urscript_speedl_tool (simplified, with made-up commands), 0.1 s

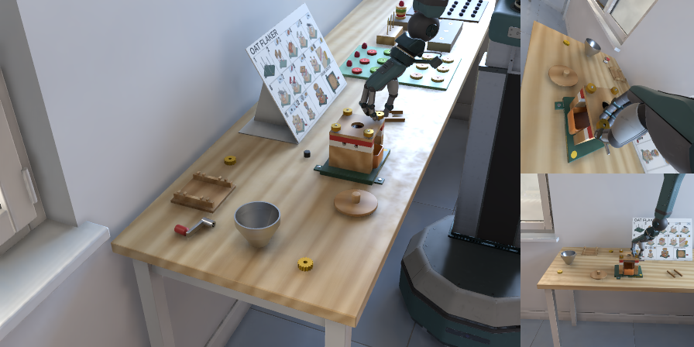R 271 713 1356, 0 100 -3, -95 -1 -30, 16, tips 15 30 124, 22 62 126, 4 60 125. Base. Camera 849, -3 54 84, 100 5 0

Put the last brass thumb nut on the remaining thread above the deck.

speedl(in_tool([0.000, 0.000, 0.000, 0.00, 0.00, 0.00]), a=5)
rq_move(252)
set_thumb([0.000, 0.000, 0.000])
set_index([0.000, 0.000, 0.000])
set_middle([0.000, 0.000, 0.000])
set_base([0.000, 0.000, 0.00])
